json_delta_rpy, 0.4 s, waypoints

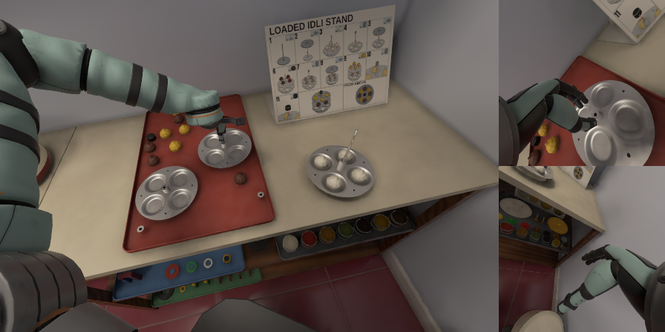R 303 -409 72, -7 7 -100, 100 -2 -7, 81, tips 13 -10 103, 18 89 104, 3 90 105. L 565 310 68, 0 0 -100, -89 -46 0, 29, tips 13 -18 105, 20 -60 106, 5 -60 105. Base. Head 22 41. Camera 178 31 508, 54 28 -79, 36 -93 -8

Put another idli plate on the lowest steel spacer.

{"right": {"position": {"x": -0.1, "y": 0.2, "z": 0.1}}, "left": {"position": {"x": 0.4, "y": 0.7, "z": -33.5}, "grip": 0.22, "thumb": {"thumb_x": 0.0, "thumb_y": -6.0, "thumb_z": 0.0}, "index": {"index_x": 0.0, "index_y": 6.0, "index_z": 0.0}, "middle": {"middle_x": 0.0, "middle_y": 5.0, "middle_z": 0.0}}, "base": {"forward": 0.0, "left": -0.1, "turn_left": 0.0}}
